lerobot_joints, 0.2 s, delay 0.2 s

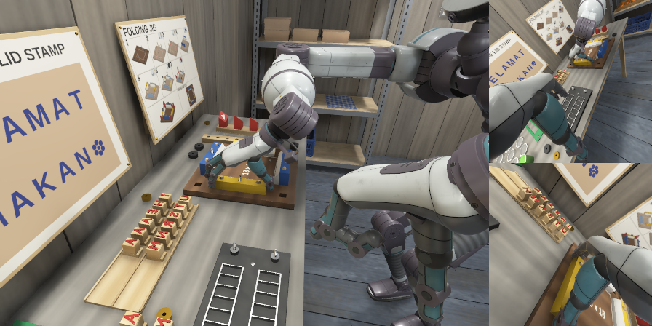R joints 126 16 -95 95 50 -98 88, 803 56 41, -1 -23 -97, 97 -25 5, 119, tips 21 -25 145, 30 132 150, 5 139 151. L joints 145 75 -97 89 121 -76 -47, 711 488 212, 0 0 -100, -50 87 0, 86, tips 22 14 152, 22 -130 153, 9 -55 96. Torso joints 291. Camera 893 695 479, -14 -86 -50, -99 15 1
{"right_j1.pos": 126.0, "right_j2.pos": 15.8, "right_j3.pos": -95.4, "right_j4.pos": 94.5, "right_j5.pos": 50.5, "right_j6.pos": -98.3, "right_j7.pos": 87.7, "right_grip.pos": 100, "right_thumb_x.pos": 21.1, "right_thumb_y.pos": -25.1, "right_thumb_z.pos": 144.9, "right_index_x.pos": 29.6, "right_index_y.pos": 132.5, "right_index_z.pos": 150.5, "right_middle_x.pos": 5.4, "right_middle_y.pos": 139.3, "right_middle_z.pos": 151.1, "left_j1.pos": 144.9, "left_j2.pos": 75.5, "left_j3.pos": -97.4, "left_j4.pos": 89.0, "left_j5.pos": 121.3, "left_j6.pos": -75.8, "left_j7.pos": -47.1, "left_grip.pos": 73, "left_thumb_x.pos": 21.8, "left_thumb_y.pos": 14.3, "left_thumb_z.pos": 151.5, "left_index_x.pos": 21.6, "left_index_y.pos": -130.1, "left_index_z.pos": 152.6, "left_middle_x.pos": 8.7, "left_middle_y.pos": -55.1, "left_middle_z.pos": 96.1, "t1.pos": 291.1}

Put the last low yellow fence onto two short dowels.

{"right_j1.pos": 125.9, "right_j2.pos": 15.8, "right_j3.pos": -95.4, "right_j4.pos": 94.5, "right_j5.pos": 50.4, "right_j6.pos": -98.3, "right_j7.pos": 87.7, "right_grip.pos": 100, "right_thumb_x.pos": 17.6, "right_thumb_y.pos": -22.6, "right_thumb_z.pos": 146.4, "right_index_x.pos": 29.0, "right_index_y.pos": 132.5, "right_index_z.pos": 150.4, "right_middle_x.pos": 5.9, "right_middle_y.pos": 130.3, "right_middle_z.pos": 152.6, "left_j1.pos": 144.9, "left_j2.pos": 75.4, "left_j3.pos": -97.4, "left_j4.pos": 88.9, "left_j5.pos": 121.4, "left_j6.pos": -75.8, "left_j7.pos": -47.1, "left_grip.pos": 65, "left_thumb_x.pos": 21.5, "left_thumb_y.pos": 4.7, "left_thumb_z.pos": 153.6, "left_index_x.pos": 21.6, "left_index_y.pos": -126.7, "left_index_z.pos": 154.2, "left_middle_x.pos": 8.3, "left_middle_y.pos": -54.6, "left_middle_z.pos": 93.9, "t1.pos": 291.1}
